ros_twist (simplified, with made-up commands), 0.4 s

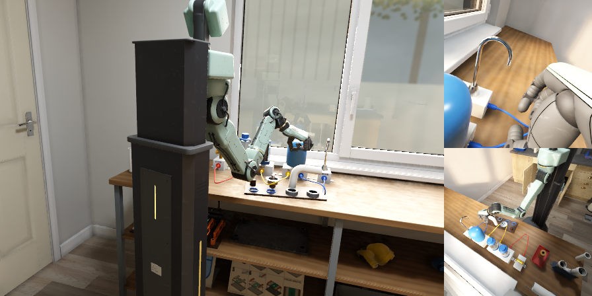R 727 -147 182, 31 -7 -95, 19 -97 14, 12, tips 22 34 129, 23 78 130, 8 52 90, -14 48 79. Base. Camera -767 -609 542, 82 53 -23, 55 -84 4

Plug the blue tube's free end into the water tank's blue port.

twist: {linear: {x: -0.137, y: -0.075, z: 0.198}, angular: {x: -0.24, y: -0.54, z: -0.02}}
gripper: {position: 0.012}
thumb: {thumb_x: 0.000, thumb_y: 0.000, thumb_z: 0.000}
index: {index_x: 0.000, index_y: 0.000, index_z: 0.000}
middle: {middle_x: 0.000, middle_y: 0.000, middle_z: 0.000}
ring: {ring_x: 0.000, ring_y: 0.000, ring_z: 0.000}
cmd_vel: {linear: {x: 0.000, y: 0.000}, angular: {z: 0.000}}
